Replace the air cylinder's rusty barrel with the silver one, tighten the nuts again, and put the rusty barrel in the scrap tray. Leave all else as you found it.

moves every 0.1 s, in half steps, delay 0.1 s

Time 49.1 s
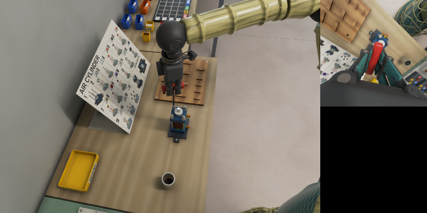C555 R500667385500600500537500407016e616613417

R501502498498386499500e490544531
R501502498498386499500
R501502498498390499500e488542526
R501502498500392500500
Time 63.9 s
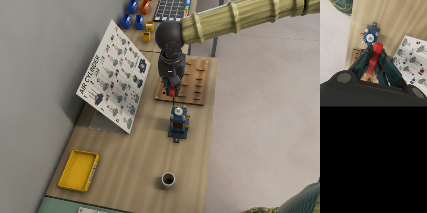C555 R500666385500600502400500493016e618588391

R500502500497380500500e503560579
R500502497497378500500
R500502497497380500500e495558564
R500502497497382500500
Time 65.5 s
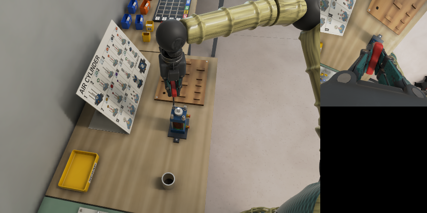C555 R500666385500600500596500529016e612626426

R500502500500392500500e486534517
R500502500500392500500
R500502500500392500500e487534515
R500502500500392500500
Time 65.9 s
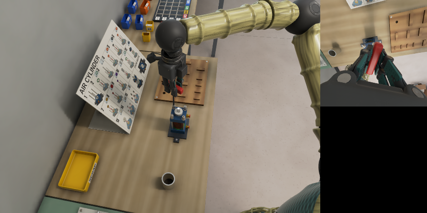C555 R500666385500600500545500589016e610633429

R500502500499398502500
R500502500499410502500e491528513
R498502499500440500500
R498502499500474500500
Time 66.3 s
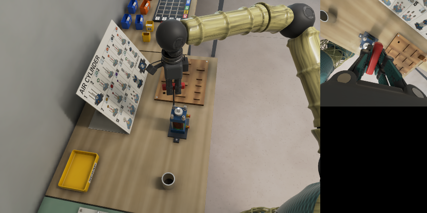C555 R501666385500600500484500599016e607638431

hold
hold
R498492499500504500500
R498484499500512500500
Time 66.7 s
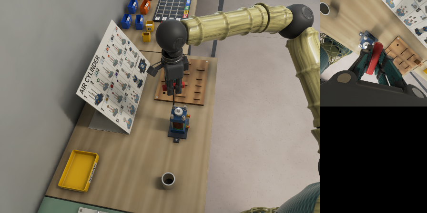C555 R501666385501600500482500598016e607638431

R500482497500538500500
R501488498500564500500e506482492
R500494500500586500500e509480492
R499498502500600500500
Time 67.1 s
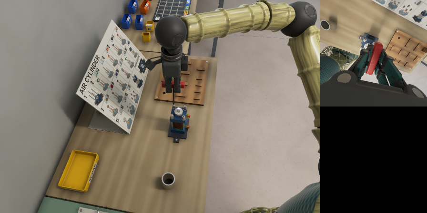C555 R500663385501600500525500597016e609634429

R500498500502606501500e515470486
R501498496502608501500
R500498497500608500500e513470485
R500498500500608500500
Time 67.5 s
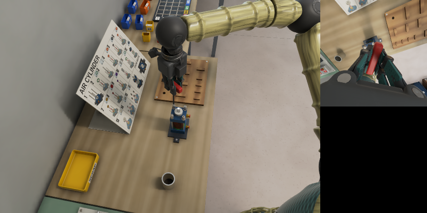C555 R500663385500600500587500549016e612627426

R500500500500606500500e511468483
R501498498501606498500
R498498499501608498500e510466479
R498498499500608500500
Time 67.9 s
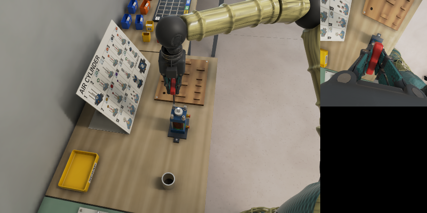C555 R500663385500600500596500472016e614620422

R500500500500608500500e512466476
R501498498500610500500
R500498497500610500500e512460471
R501498498501612498500e510460469
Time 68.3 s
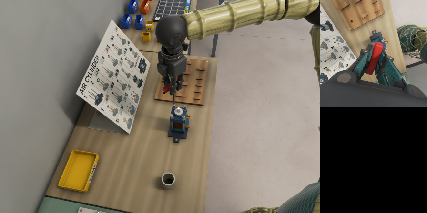C555 R500663385500600499546500411016e617612416

R500498500501614498500
R500498500500612500500e510456461
R500498497502612501500
R500500500501614498500e508452454
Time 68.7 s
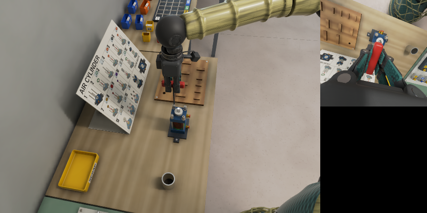C555 R501663385500600500464500407016e619602408

R500498500501616498500
R500498500500618500500e504450443
R501498498502618501500e502450439
R500498500500618500500
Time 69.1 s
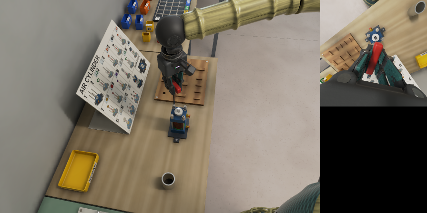C555 R501663385500600500405500468016e620591396

R498498499500618500500e494448424
R500498497501618498500
R501498498501618498500e488452413
R500498500501618498500
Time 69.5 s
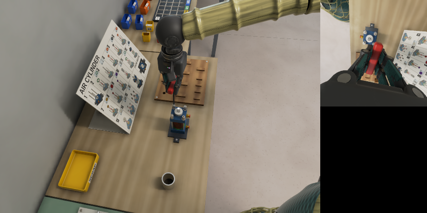C555 R501663385500600500415500553016e618580378

R500500500500616500500e478458405
R498498499502602501500e479466417
R501498498503580500500
R500502500501554498500
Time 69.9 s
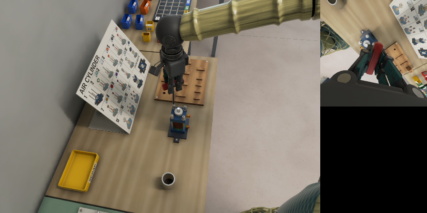C555 R501663385500600500474500597016e613572360

R500504500500530500500
R500506500500512500500
R500508500500504500500e499502504
R498508499
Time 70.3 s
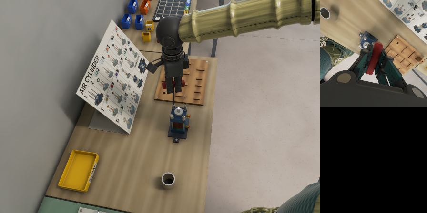C555 R501664385500600500488500599016e612571356

R498508499
R501508498
R501508498
R500510500
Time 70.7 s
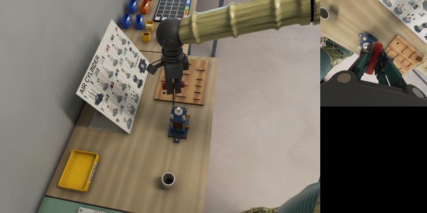C555 R501665385500600501488499599016e612571356

hold
hold
R501504498
R501500498
hold
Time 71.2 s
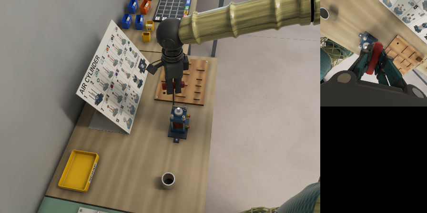C555 R501665385500600500488500599016e612571356

R501502498
R501502498
R503500497
R501500498
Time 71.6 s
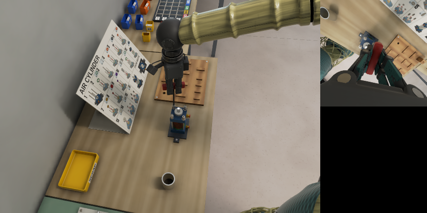C555 R501666385500600500488500599016e612571356

R500502500
R499504502
R499506502
hold
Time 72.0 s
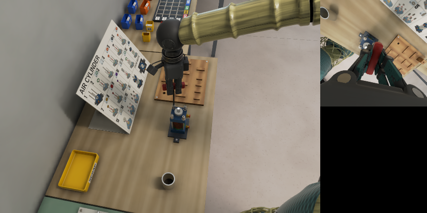C555 R501666385500600500488500599016e612572357

hold
R498502499500470500500e509510529
R498502499500436500500
R500502500499408502500e525528585
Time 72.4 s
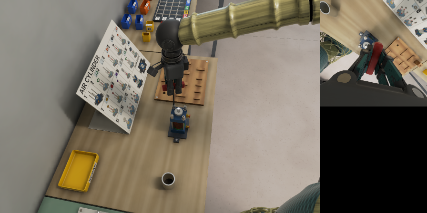C555 R501666385501600501466500594016e613573361

R500502500499392502500e528538603
R500502500497384500500
R499502502497382500500e519552601
R500502500497382500500
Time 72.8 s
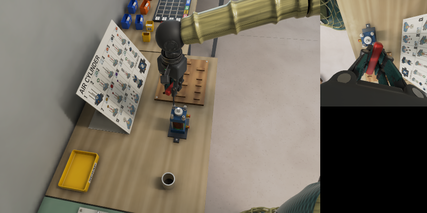C555 R500666385501600502408500539016e617582381

R500502500497384500500e511558591
R498502499497384500500
R498502499496382499500e502560578
R500502497496382499500
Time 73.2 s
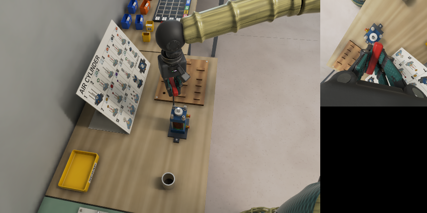C555 R500666385500600501411501455016e619593398

R501502498497382500500e498558567
R501502498497384500500
R501502498496384499500e493556554
R500502497498386499500
